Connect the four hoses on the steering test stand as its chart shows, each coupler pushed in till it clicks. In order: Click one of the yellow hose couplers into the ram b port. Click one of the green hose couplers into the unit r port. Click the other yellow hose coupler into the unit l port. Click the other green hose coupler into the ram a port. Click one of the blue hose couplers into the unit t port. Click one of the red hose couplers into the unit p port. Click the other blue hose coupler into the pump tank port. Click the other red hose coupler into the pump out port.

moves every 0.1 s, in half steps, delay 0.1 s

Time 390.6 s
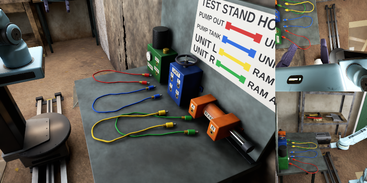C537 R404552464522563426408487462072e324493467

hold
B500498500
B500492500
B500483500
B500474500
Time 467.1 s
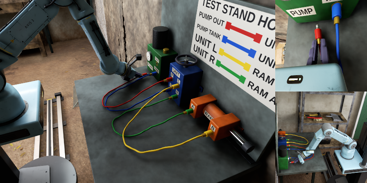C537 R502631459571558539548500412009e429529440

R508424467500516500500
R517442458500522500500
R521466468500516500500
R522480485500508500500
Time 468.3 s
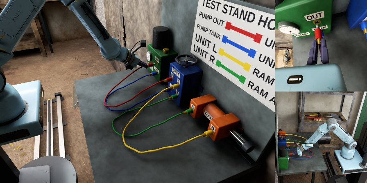C537 R509613451576558528535499406009e422518435

R520498508
R523500507
R526500507
R529498510
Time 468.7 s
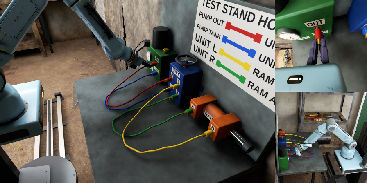C537 R512613452576559528535499406009e424520435

R524500509501500499500
hold
R519500506
hold
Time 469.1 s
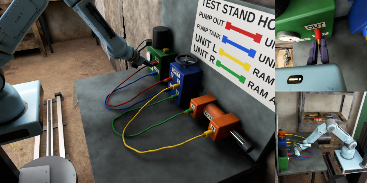C537 R513613453575560529536500407009e425520434

R517500505
R509500502
R500500500e499498499
R497498497
hold
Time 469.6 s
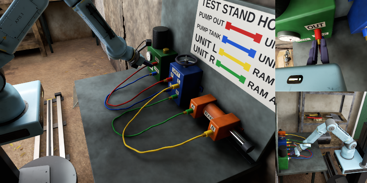C537 R513613453576559529536500407009e424520434

hold
R497498497500500500513
hold
hold
hold
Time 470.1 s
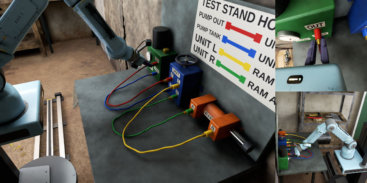C537 R513613452576559529536500407017e424520434

hold
hold
R487486494
R472470486500500500507
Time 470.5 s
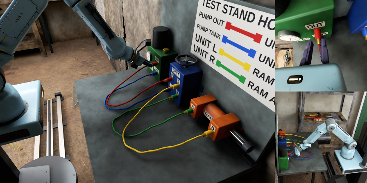C537 R513613452576559529536500407022e424520434

R457452479
R445442477500500500526
R437438477
R434438478500500500530
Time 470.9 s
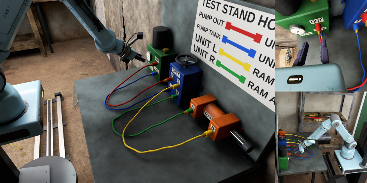C537 R502602447576558529536500407041e415510429

R437440477
R444444478500500500511
R458460483
R471474490
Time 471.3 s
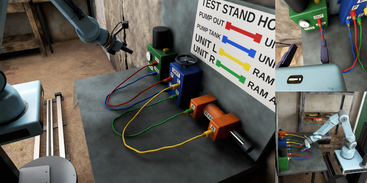C537 R489589442576558529536500407072e400499422

R487486496
hold
R500500500
hold
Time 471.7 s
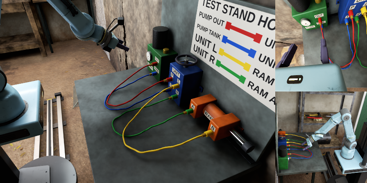C537 R487587442576558529536500407072e395496419

hold
hold
hold
hold
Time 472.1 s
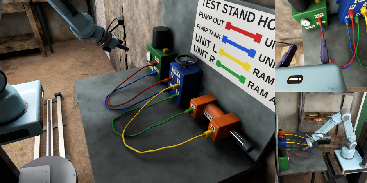C537 R486587441576558529536500407072e395496419

hold
hold
hold
hold
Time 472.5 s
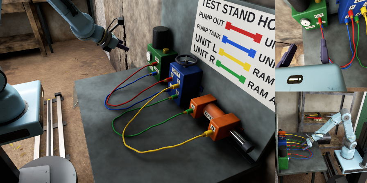C537 R486587441576558529536500407072e395496419

done
